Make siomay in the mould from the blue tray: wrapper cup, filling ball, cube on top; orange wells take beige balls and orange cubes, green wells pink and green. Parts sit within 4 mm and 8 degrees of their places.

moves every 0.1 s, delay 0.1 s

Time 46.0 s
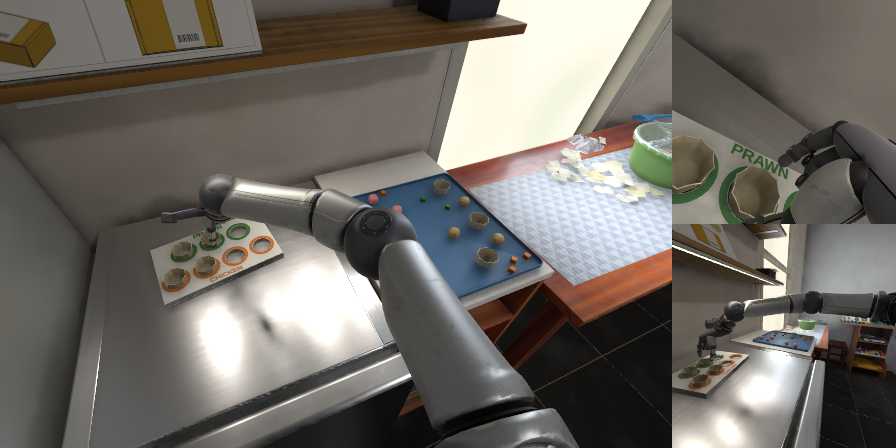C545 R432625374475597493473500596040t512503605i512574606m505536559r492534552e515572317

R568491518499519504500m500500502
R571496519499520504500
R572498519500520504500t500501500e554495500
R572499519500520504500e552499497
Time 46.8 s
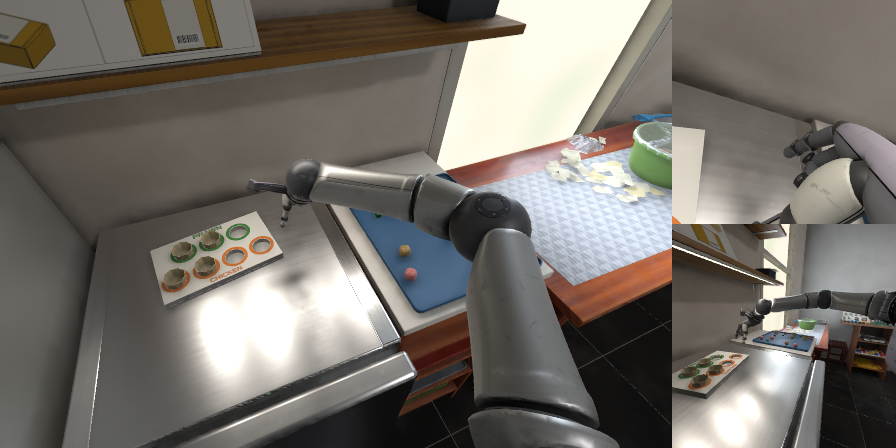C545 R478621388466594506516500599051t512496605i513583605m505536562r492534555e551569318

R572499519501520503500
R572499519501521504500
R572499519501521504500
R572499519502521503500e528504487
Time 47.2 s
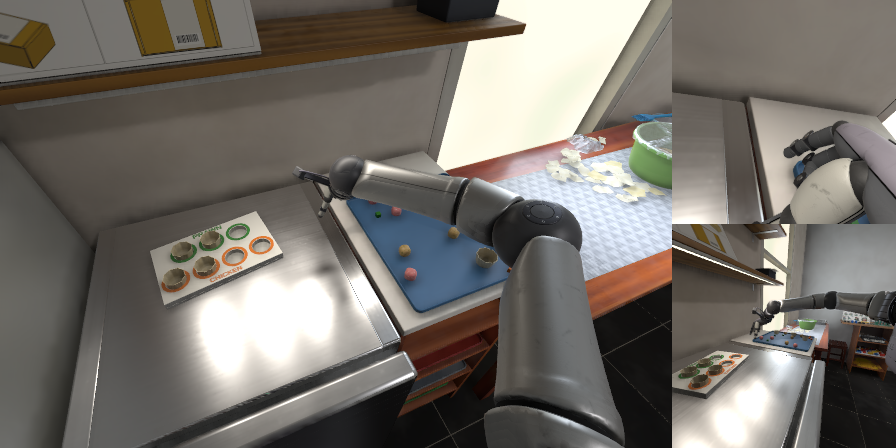C545 R498621394465593513535500594051t512496605i513583605m505536562r492534555e560569315

R572499519502520503500e526506487
R571499519502520503500
R571499519502520503500
R571499520503521502500
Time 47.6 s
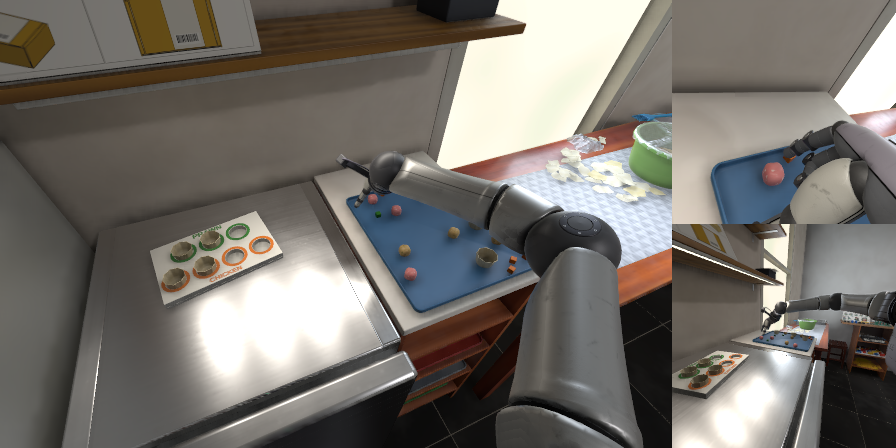C545 R521621401465591523555500583051t512496605i513583605m505536562r492534555e569570311

R571499519503521502500
R571498519503521502500
R571499519503520502500
R571500519504520502500e500508501
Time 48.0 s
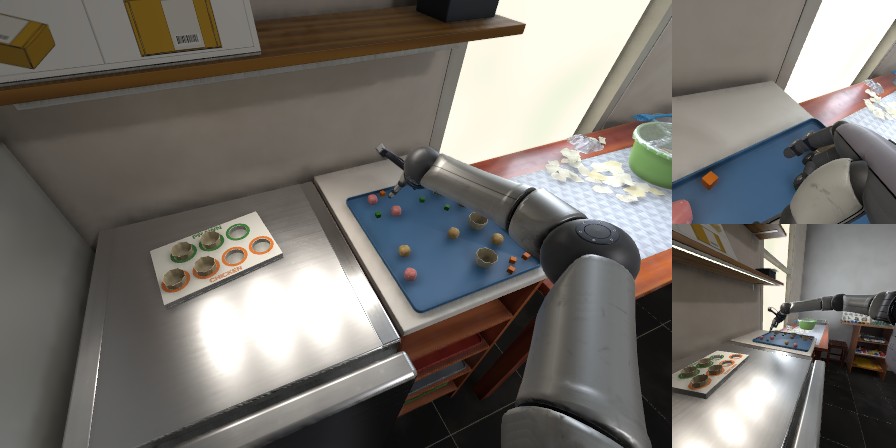C545 R544621408469589533573500568051t512496605i513583605m505536562r492534555e572571309

R568501519504519502500
R559504516503514501500
R546506512502509501500
R529505507
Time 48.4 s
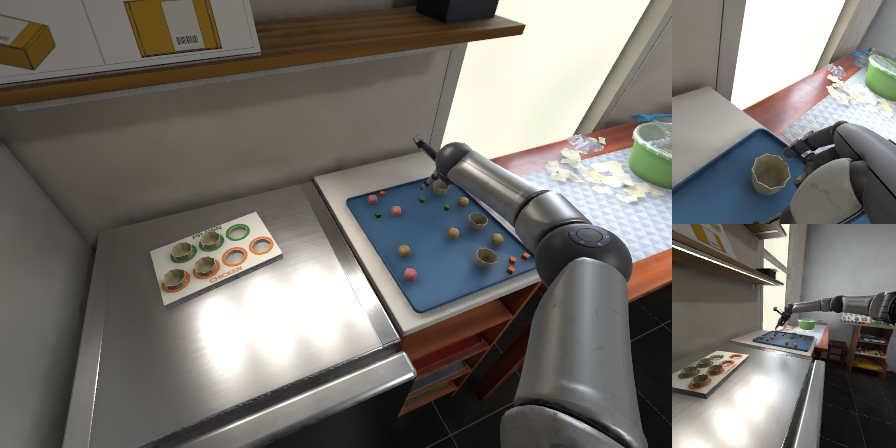C545 R568623415474587542586500551051t512496605i513583605m505536562r492534555e570574310

hold
hold
hold
R500499499
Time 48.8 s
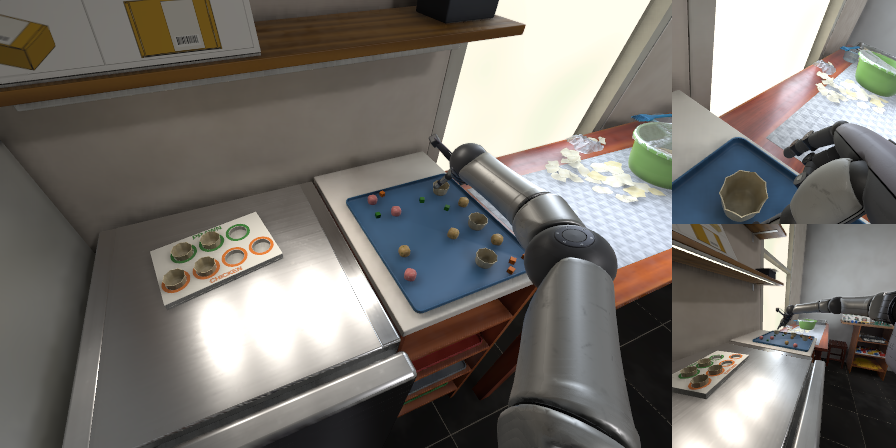C545 R574624416475587544587500549051t512496605i513583605m505536562r492534555e569575311

hold
R499501500t500504500i500495500
R495510504t500511500i500487500
R491519509t500511500i500487500
R489522510t500510500i500488500
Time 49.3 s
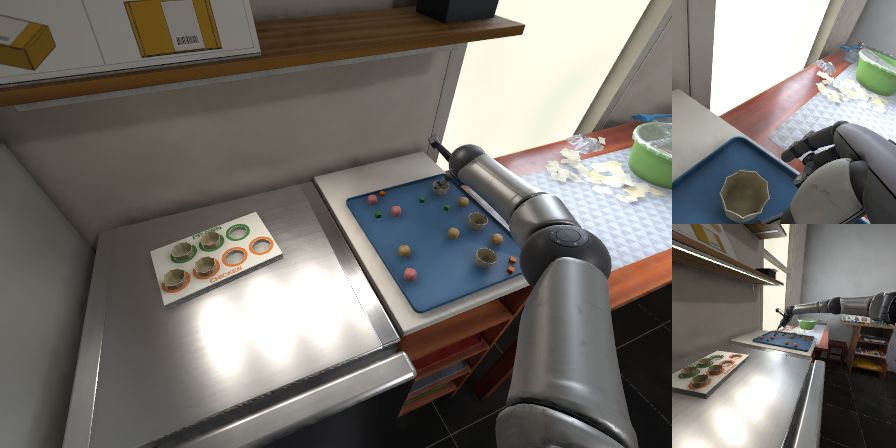C545 R573627418475587544587500549037t512505605i513572605m505536562r492534555e566576312

R491519509t500510500i500489500
R495511505t500509500i500495500
Rt500508500i500495500
Rt501499500m500500499
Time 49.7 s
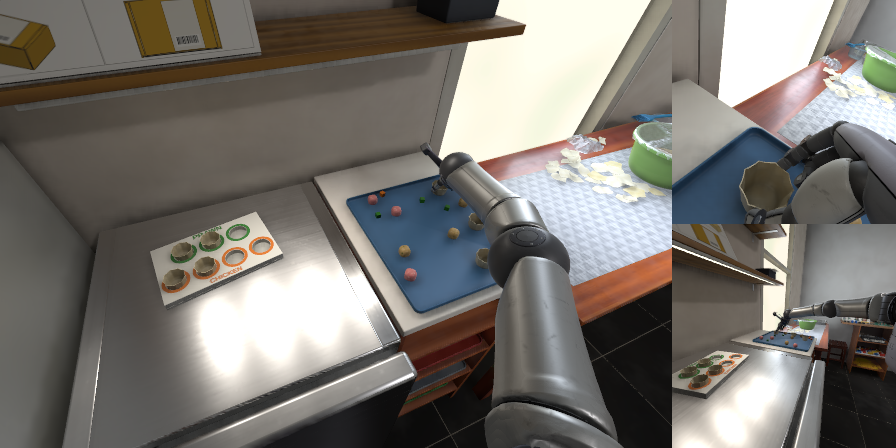C545 R571632420475587544587500549024t512514605i513564605m505536562r492534555e560580315

R499500499i501495500m500500498r500500498
Rt500501499i500493499
Rt499504499m500500498r500500498
Rt500505499m500500498r500500498
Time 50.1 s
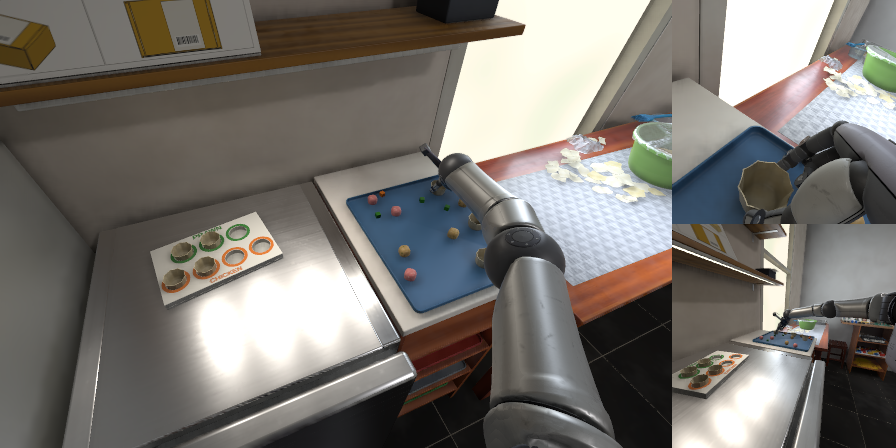C545 R571632420475587544587500549024t512511604i512560605m505536560r492534553e560580315

hold
Rt500504500i501497500
hold
hold
R499487498
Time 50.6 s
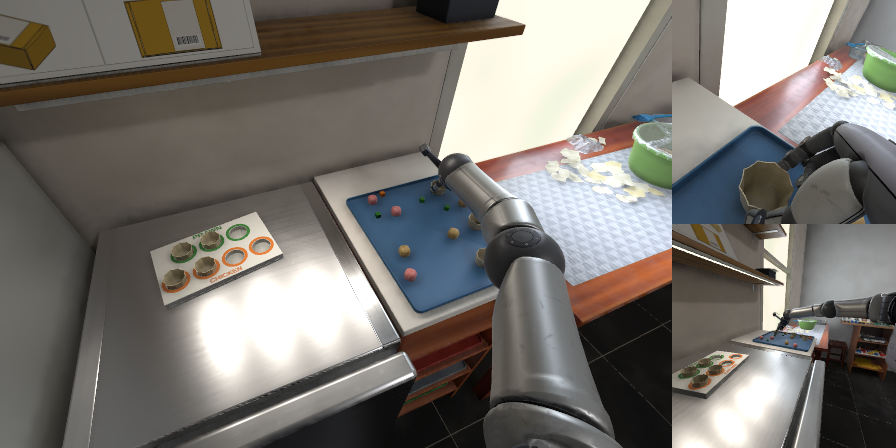C545 R571632420475587544587500549024t512512604i513561605m505536559r492534552e560580315

R496476498
R483466494500497500500
R467464489500494500500e522479490
R451472483500491500500e523484489
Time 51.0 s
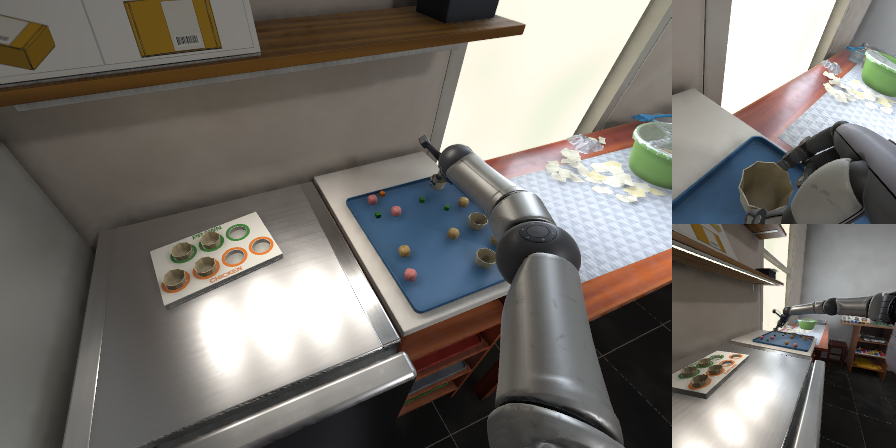C545 R568625420475587543586500550024t512512604i513561606m505536559r492534552e562577314

R440482480500489500500
R434491478500488500500
R432495478500487500500
R431498478500487500500
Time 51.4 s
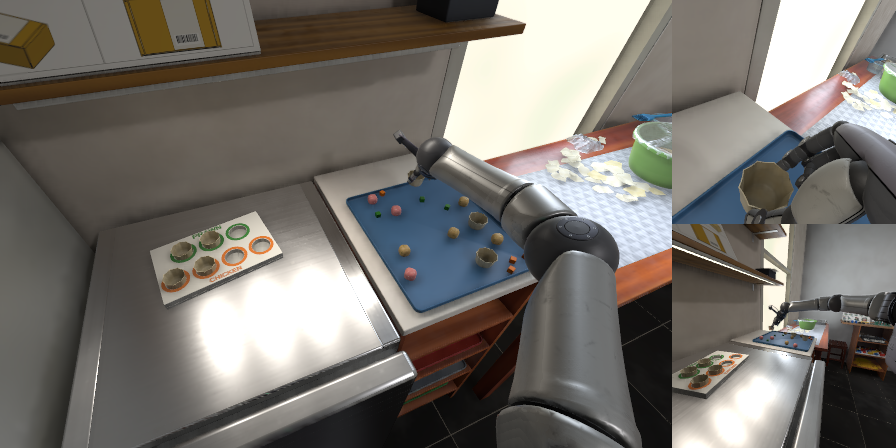C545 R549619414470587540580500560024t512512604i513561606m505536559r492534552e568571311

R431499478500486500500
R430499478500486500500e493498503
R431499478500486500500e489500506
R431500478500487500500
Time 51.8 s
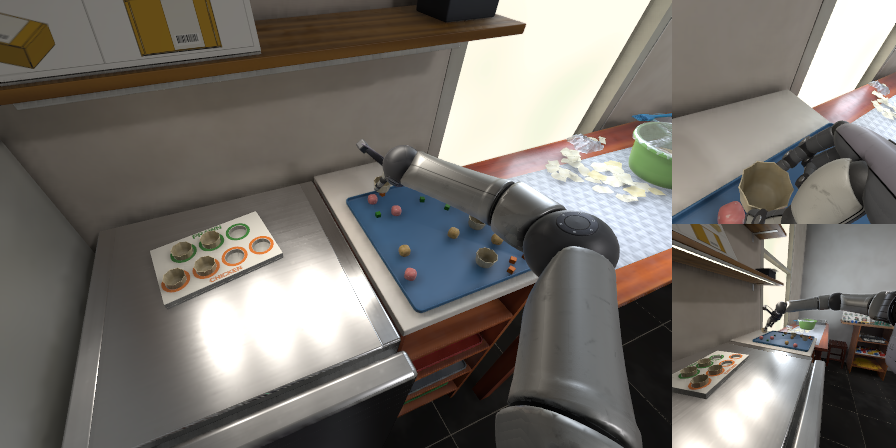C545 R525619406464587534569500572024t512512604i513561606m505536559r492534552e566570312

R431500478500487500500
R431499478500487500500
R431499478500487500500
R431499478500486500500e473498510
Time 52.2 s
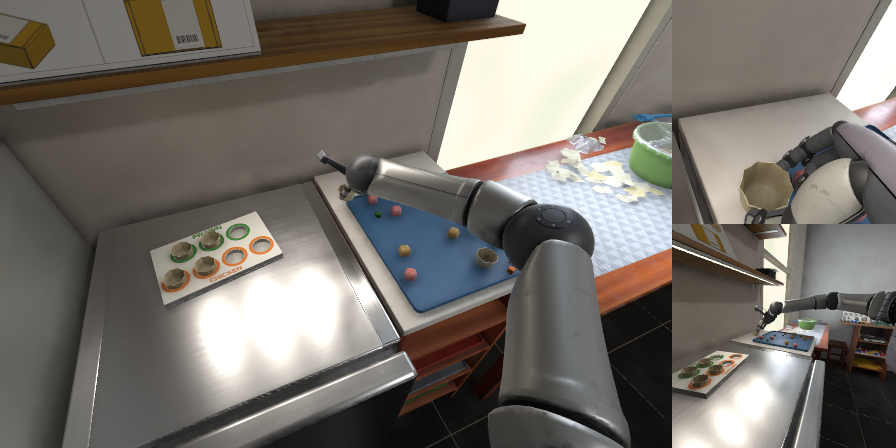C545 R505619400460587530559500581024t512512604i513561606m505536559r492534552e562569314

R430499478500486500500e472501509
R430499478500486501500
R430499478500487501500
R431500478500487500500
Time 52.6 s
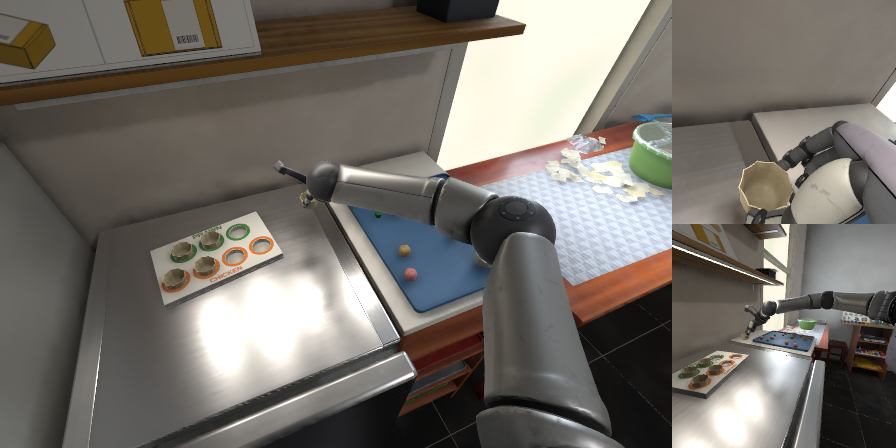C545 R483619394456587523546500589024t512512604i513561606m505536559r492534552e553569317

R431500478500487500500
R431501478500487500500e458505505
R432503478500487500500
R437512479500488500500
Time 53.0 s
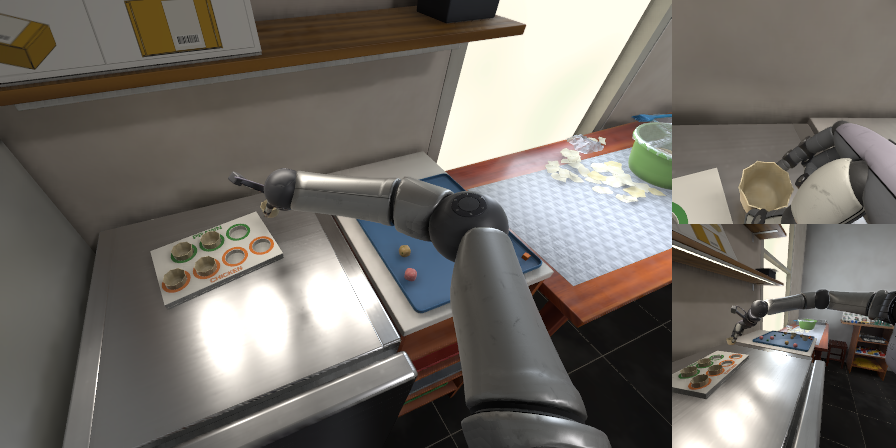C545 R461620387453587516533500594024t512512605i513561606m505536559r492534552e540569320

R446522482500490500500
R462528487
R479528492500496501500
R491521496
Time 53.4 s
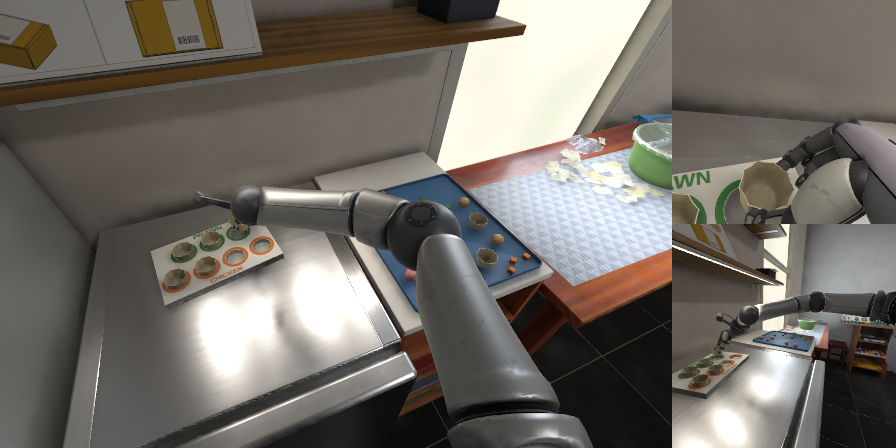C545 R444628382452587511523500597024t512512605i513561606m505536559r492534552e526574319

R497511498501499500500
hold
R500500499
hold
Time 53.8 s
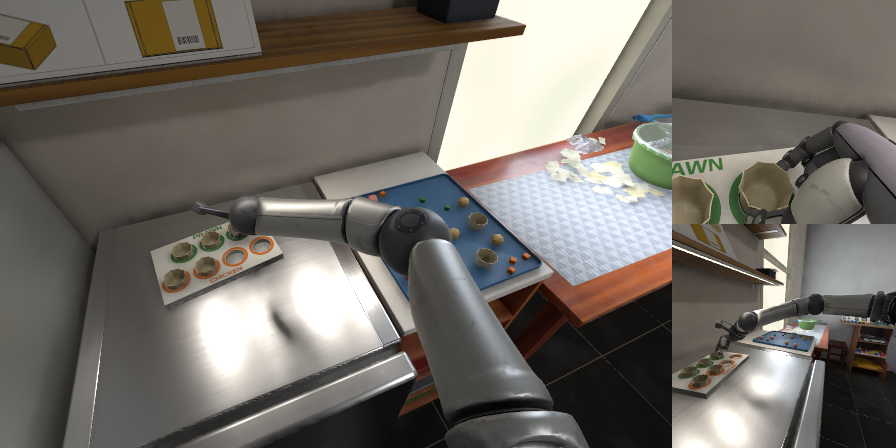C545 R444631381452587511522500597024t512512605i513561606m505536559r492534552e525575319

hold
R500500499t501503500
Rt500501500i500499500
Rt500499500i500501500
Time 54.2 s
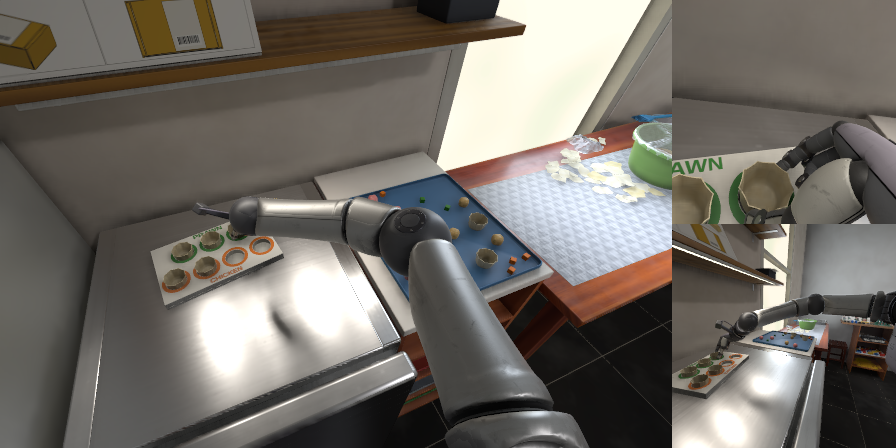C545 R444631381452587511522500597024t512511605i513561606m505536559r492534552e525575319

R500498499t500498500i500502500
R503488498t500497500i500504500
R509477497500499500500t500495500i500505500
R526472495499497498500t500489500i500514500m500500502r500500502e532485502
R545474492499493495500t500485500i500519500m500500503r500500503e551484500
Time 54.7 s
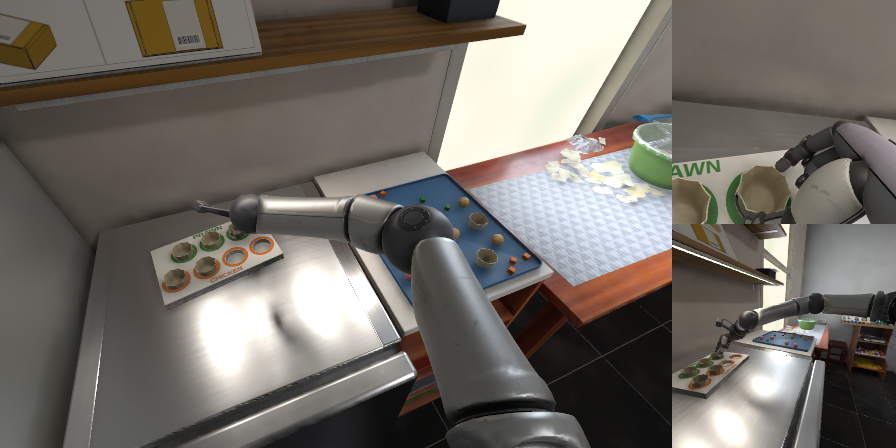C545 R445629381451587511522500597029t512509605i513565606m505536559r492534552e527574319

R561481490499491493500t501490500e563486497
R569489489499489492500i500507499
R572494488499488492500m500500501
R572496487499488492500r500500501
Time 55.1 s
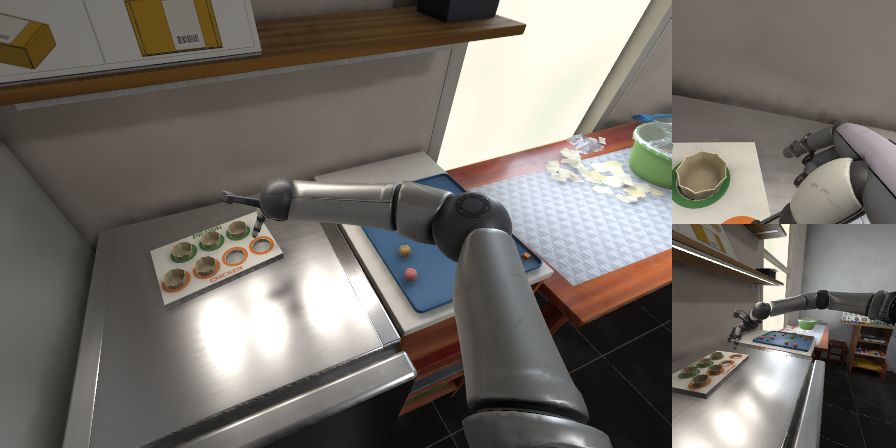C545 R464622378457590506512499599051t513496605i513583606m505536562r492534555e549568318

R573497487499488491500
R573498487499488491500e561501473
R573498487499488491500
R573498488500488491500
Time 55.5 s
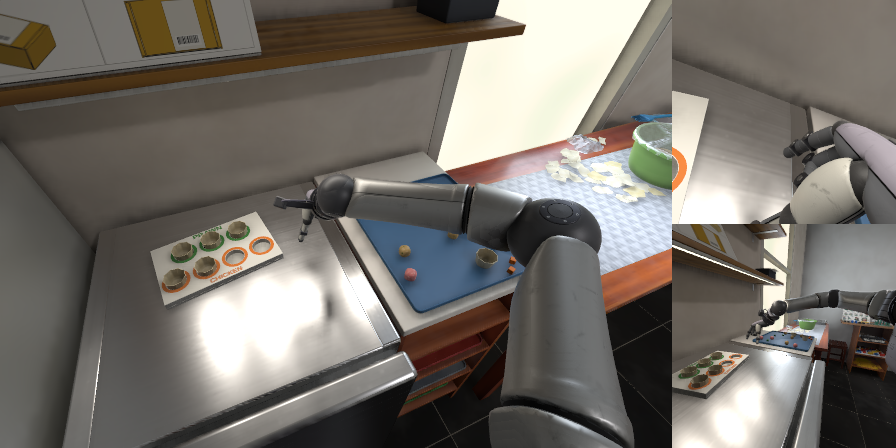C545 R488621375465594500499500600051t513496605i513583605m505536562r492534555e569567310

R573498488500488491500
R572498487501488491500
R572498487501488492500
R572498487501487492500
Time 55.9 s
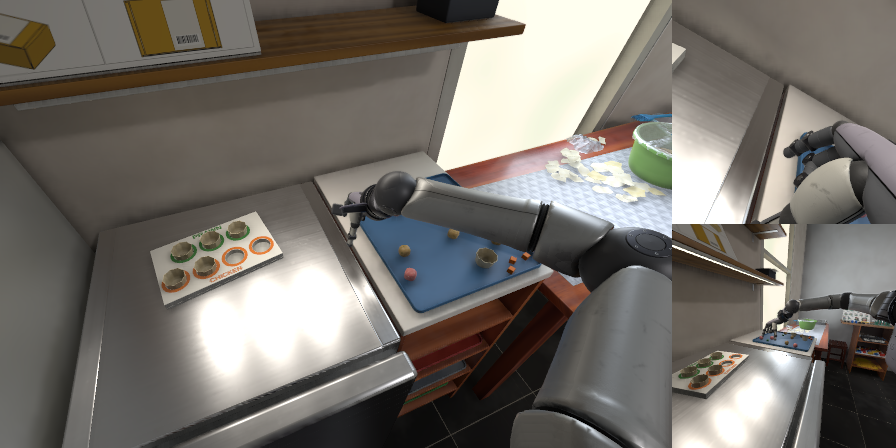C545 R509621372474596497488500599051t513496605i513583605m505536562r492534556e581568301

R572498488501487491500
R573498488502487491500
R573498488503488491500
R573498487503488492500
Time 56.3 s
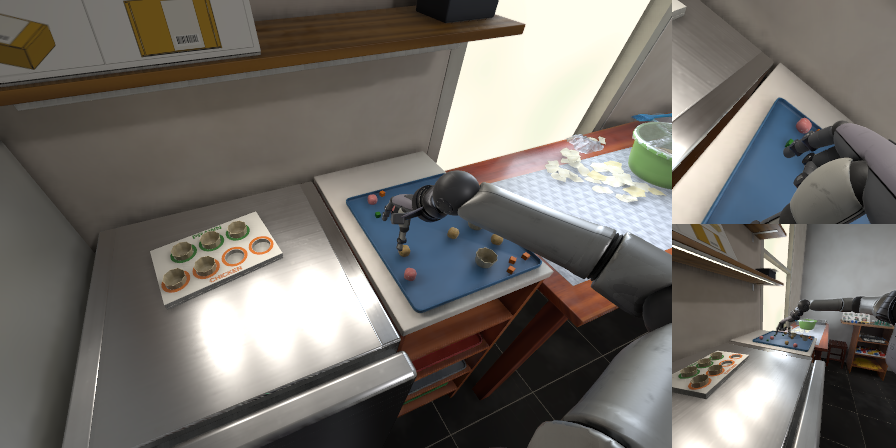C545 R536621367484599496473500596051t513496605i513583605m505536562r492534556e595574285

R573498487503488492500
R572498487503488492500
R572500487503488491500
R570501488503488492500
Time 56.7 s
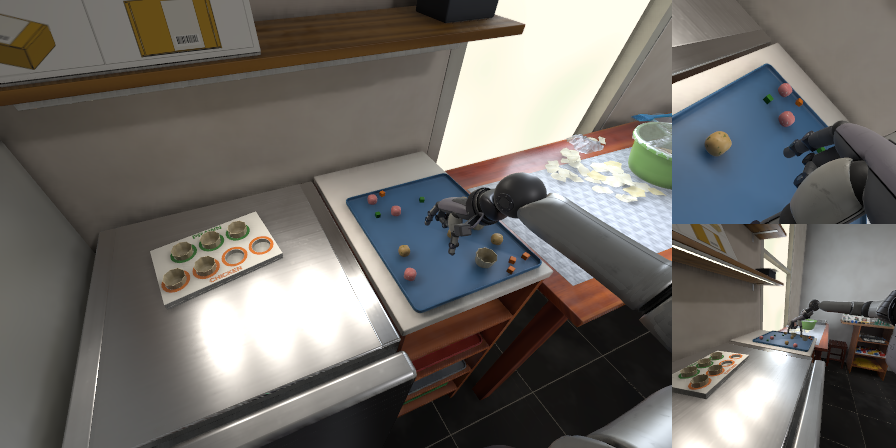C545 R559620364493600498460499592051t513496605i513583605m505536562r492534556e600579273

R560504490503491494500
R548506492502494496500
R530506494
hold
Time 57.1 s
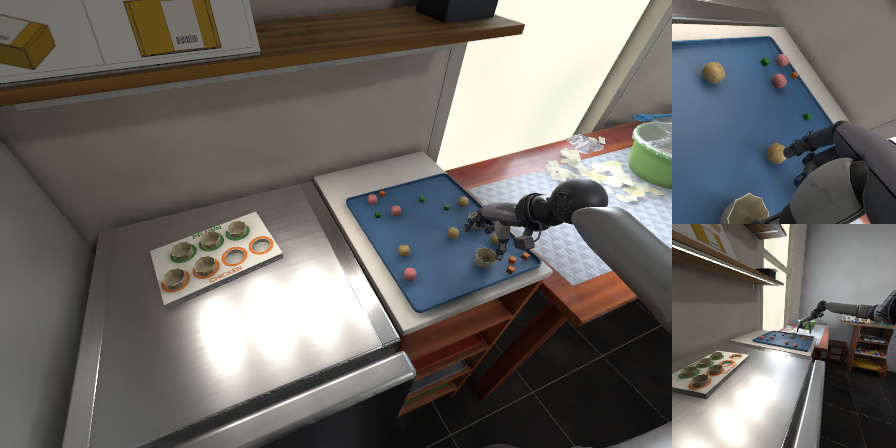C545 R579622361499600500452499588051t513496605i513583605m505536562r492534556e601582268

hold
hold
hold
hold
hold
